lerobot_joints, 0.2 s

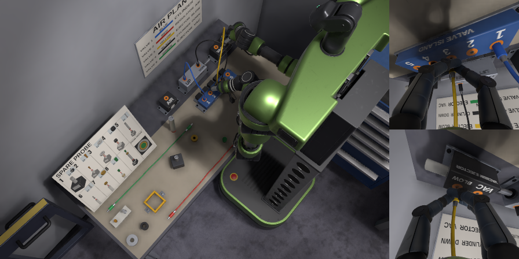R joints -3 -5 94 133 49 97, 574 -246 102, 54 8 -84, -41 89 -18, 0, tips 0 -8 144, 12 -5 141, -12 14 146. L joints -54 -3 86 122 88 135, 436 -23 71, 54 -9 -83, 39 91 16, 0, tips 0 7 143, 12 4 141, -12 -14 146. Torso joints 737. Base. Camera -107 697 1862, 25 -25 -94, -75 -66 -2
{"right_j1.pos": -3.4, "right_j2.pos": -5.2, "right_j3.pos": 94.0, "right_j4.pos": 132.9, "right_j5.pos": 49.0, "right_j6.pos": 96.6, "right_grip.pos": 0, "right_thumb_x.pos": 0.0, "right_thumb_y.pos": -7.5, "right_thumb_z.pos": 143.7, "right_index_x.pos": 11.5, "right_index_y.pos": -4.6, "right_index_z.pos": 140.9, "right_middle_x.pos": -11.5, "right_middle_y.pos": 13.9, "right_middle_z.pos": 146.4, "left_j1.pos": -54.3, "left_j2.pos": -2.8, "left_j3.pos": 86.1, "left_j4.pos": 122.4, "left_j5.pos": 88.1, "left_j6.pos": 135.3, "left_grip.pos": 0, "left_thumb_x.pos": 0.0, "left_thumb_y.pos": 7.1, "left_thumb_z.pos": 143.3, "left_index_x.pos": 11.5, "left_index_y.pos": 4.4, "left_index_z.pos": 140.8, "left_middle_x.pos": -11.5, "left_middle_y.pos": -14.2, "left_middle_z.pos": 146.3, "t1.pos": 737.0, "forward.pos": 0.0, "left.pos": 0.0, "turn_left.pos": 0.0}

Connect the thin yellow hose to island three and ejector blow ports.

{"right_j1.pos": -3.3, "right_j2.pos": -4.9, "right_j3.pos": 91.8, "right_j4.pos": 131.7, "right_j5.pos": 47.9, "right_j6.pos": 98.2, "right_grip.pos": 0, "right_thumb_x.pos": 0.0, "right_thumb_y.pos": 20.8, "right_thumb_z.pos": 126.2, "right_index_x.pos": 11.5, "right_index_y.pos": -17.5, "right_index_z.pos": 132.2, "right_middle_x.pos": -11.5, "right_middle_y.pos": -21.2, "right_middle_z.pos": 125.5, "left_j1.pos": -54.1, "left_j2.pos": -2.6, "left_j3.pos": 84.4, "left_j4.pos": 122.6, "left_j5.pos": 87.0, "left_j6.pos": 136.4, "left_grip.pos": 0, "left_thumb_x.pos": 0.0, "left_thumb_y.pos": -19.9, "left_thumb_z.pos": 127.3, "left_index_x.pos": 11.5, "left_index_y.pos": 18.1, "left_index_z.pos": 131.8, "left_middle_x.pos": -11.5, "left_middle_y.pos": 20.0, "left_middle_z.pos": 125.4, "t1.pos": 736.4, "forward.pos": 0.1, "left.pos": 0.0, "turn_left.pos": 0.0}
